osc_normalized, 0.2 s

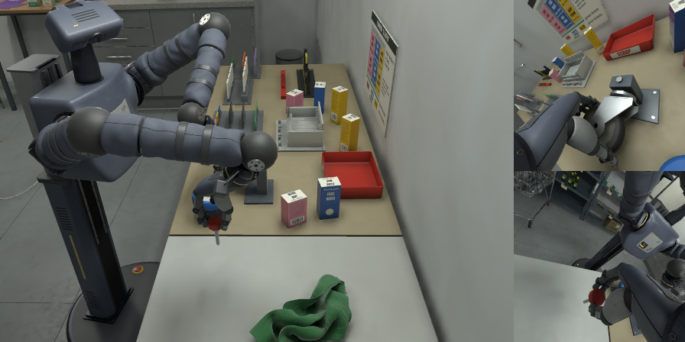R 507 -350 185, 0 0 -100, -96 29 0, 25, tips 15 25 124, 25 65 126, 6 66 125, -10 43 56, -22 42 51. L 431 31 79, 0 0 -100, -59 -80 0, 96, tips 15 10 124, 21 -106 124, 4 -103 125, -12 -100 122, -28 -97 106. Base. Camera 776 -1053 801, -20 81 -55, 98 22 -3

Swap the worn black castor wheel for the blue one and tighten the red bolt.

[0.000, 0.000, 0.000, 0.000, 0.000, 0.000, 0.78, 0.000, 0.000, 0.000, 0.000, 0.000, 0.000, 0.000, 0.000, 0.000, 0.000, 0.000, 0.000, 0.000, 0.000, 0.000, 0.000, 0.000, 0.000, 0.000, 0.000, 0.000, -0.75, 0.006, -0.008, 0.005, 0.000, 0.000, 0.000, -0.001, -0.008, 0.005, 0.000, 0.000, 0.000, 0.000, 0.000, 0.000, 0.000, 0.000, 0.000]
